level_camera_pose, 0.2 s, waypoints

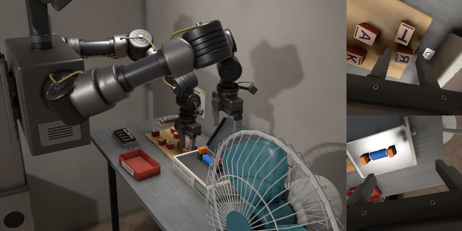R 171 572 1183, 0 100 0, 44 0 -90, 110. L 58 779 1437, 0 100 0, 63 0 -77, 46. Camera 816, 0 40 91, 100 0 0
R543643546500600500544500410110 L515695609500600500563500423046

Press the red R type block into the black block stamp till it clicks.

R543643546500600500545500410110 L515696609500600500564500423006
